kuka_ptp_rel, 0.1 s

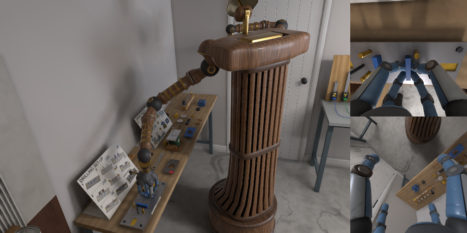R joints 62 104 -78 131 109 -90 25, 498 -229 531, 0 0 -100, 71 71 -1, 195, tips 0 -110 179, 109 0 179, 0 109 179, -109 0 179. L joints 67 63 105 78 -64 -68 27, -136 847 45, -4 5 -100, 100 -1 -4, 17, tips 0 18 178, 18 -3 178, 2 -19 177, -17 1 178. Torso joints 527. Base. Camera -1329 1135 1195, 82 -35 -46, -43 -90 -8

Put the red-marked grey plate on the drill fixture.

L: PTP_REL {A1 0.69, A2 0.01, A3 -0.43, A4 -1.24, A5 -1.05, A6 -0.61, A7 0.88}
L: GRIP(2.0)
